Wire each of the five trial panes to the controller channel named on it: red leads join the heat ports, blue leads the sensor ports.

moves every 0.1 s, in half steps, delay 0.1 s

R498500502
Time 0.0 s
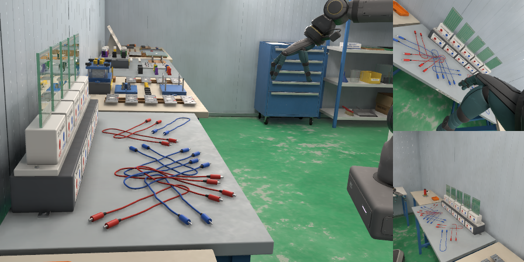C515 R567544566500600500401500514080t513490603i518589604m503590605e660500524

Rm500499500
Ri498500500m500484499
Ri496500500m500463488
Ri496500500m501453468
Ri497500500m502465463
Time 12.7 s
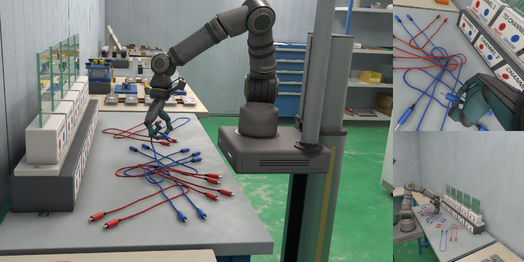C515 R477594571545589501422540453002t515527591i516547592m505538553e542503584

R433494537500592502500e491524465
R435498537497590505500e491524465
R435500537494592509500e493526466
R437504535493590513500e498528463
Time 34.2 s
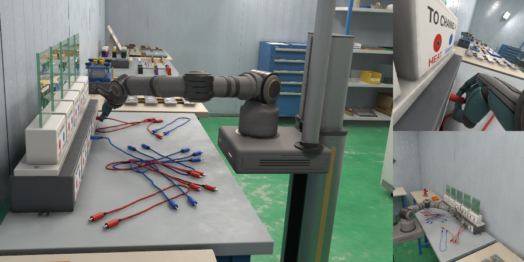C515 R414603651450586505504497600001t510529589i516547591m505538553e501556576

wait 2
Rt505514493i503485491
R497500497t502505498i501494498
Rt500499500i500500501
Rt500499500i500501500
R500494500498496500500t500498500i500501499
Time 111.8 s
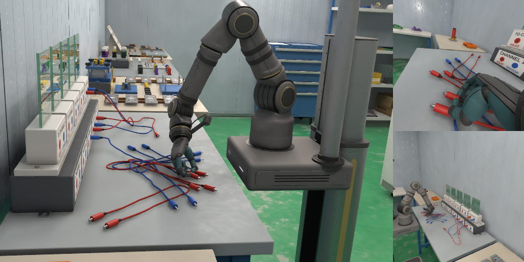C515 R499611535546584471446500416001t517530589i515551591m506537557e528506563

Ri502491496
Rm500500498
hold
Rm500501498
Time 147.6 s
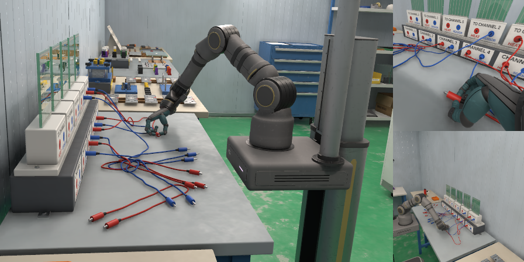C515 R468612633514584447404500474002t515527590i516548591m505537560e521523621

Rt500503499i500497499m501500497
hold
Rm500500497
Rm500500497
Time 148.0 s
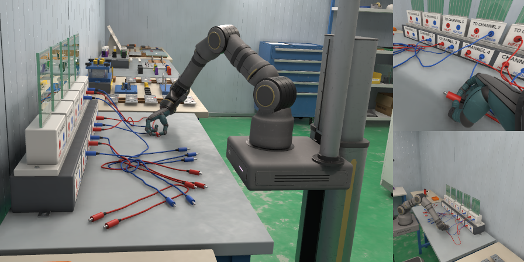C515 R468612633514584447404500474002t515527590i515548591m506537557e521523621

hold
hold
R498490498502504498500t501506498i501494498m500501498
R497478495505512497500t501507497i501494497
R491454486510522492500t501508497i501493497
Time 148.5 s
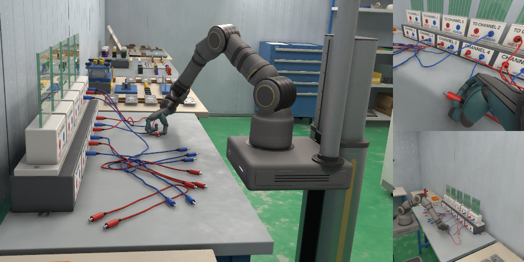C515 R468611633514584448403501475002t515528590i515548592m506538554e521523620

R487436475515530487500
R478418458521538478500i502492496
R472410449525544471500t501509496i502491495
R466406439526548467500t501511495i502489494
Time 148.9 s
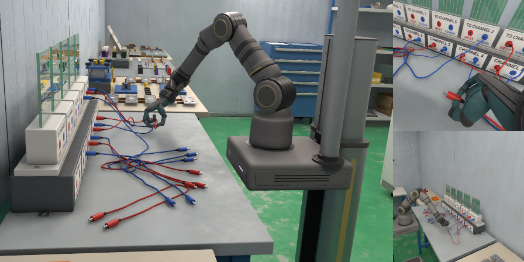C515 R466601629513587453401510492002t515528590i516548592m505538553e525512612

R461408434526550465500t502512494i502488493
R456412429522552464500t502514493i502487492
R453416424518556463500t502515492i502486491
R448422419514560466500t502516491i503485490
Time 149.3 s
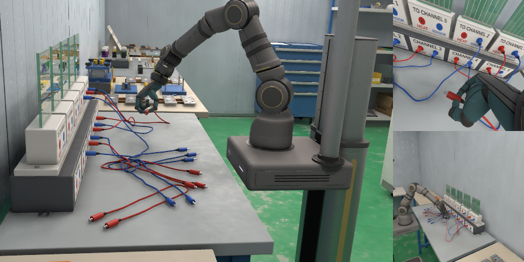C515 R460587619519590461407529522001t515528590i515548591m505538553e531502595

R443428414510566472500
R440436409506570481500
R437446402504572491500
R436460398503574505500
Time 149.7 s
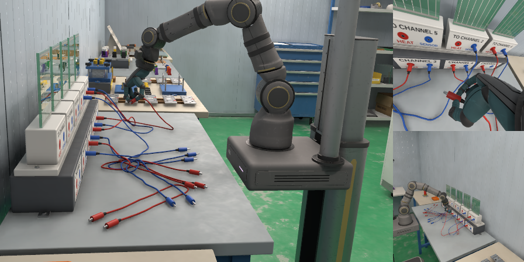C515 R451575604518589459426540554001t515529590i516548591m505538553e533500585

R436474398506574518500
R437488402512572529500
R441502405517568536500
R441514412522564540500
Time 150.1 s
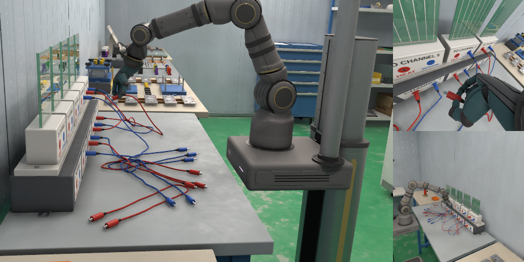C515 R438571587489592462454529584001t515529590i516548591m505538553e533500574

R443524416526560540500e478538395
R442530426529554537500
R446534437528548531500
R451530452522540523500
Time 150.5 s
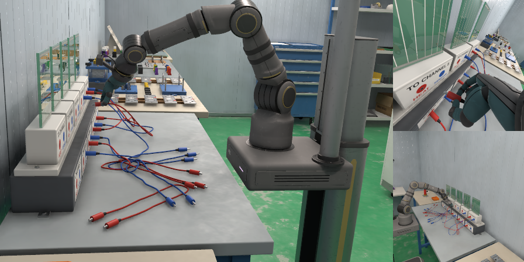C515 R428576575462591484479508597001t515529590i516548591m505538553e528508558

R460528467515532516500
R473520482508520508500
R483514492505512503500t502514493i502486491
Rt502509496i501490495m500500499
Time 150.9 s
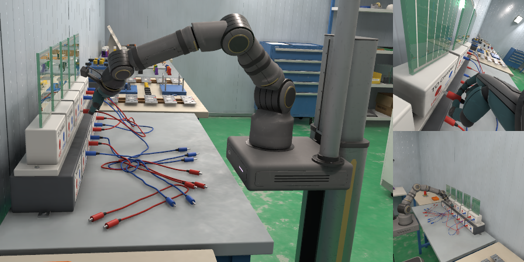C515 R423579571455589496492500600001t515529590i516548591m505538553e524515550

Rt502507497i501493496
hold
hold
Rt501507497
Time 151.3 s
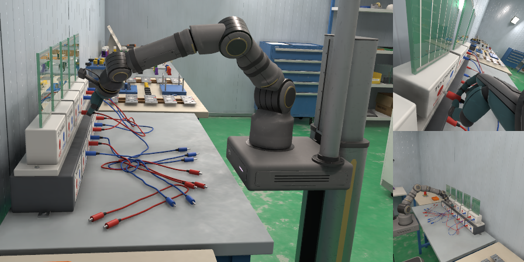C515 R422580570454589498494499600002t515528590i516548592m506538552e523517549

hold
hold
R499498504
hold
hold
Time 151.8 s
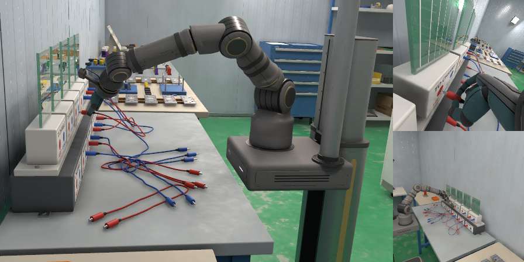C515 R422580571454589498494499600002t515528590i516548592m506538552e523517549

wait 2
R496500499501500496500
R492500498499500494500
R488500499
R486498499
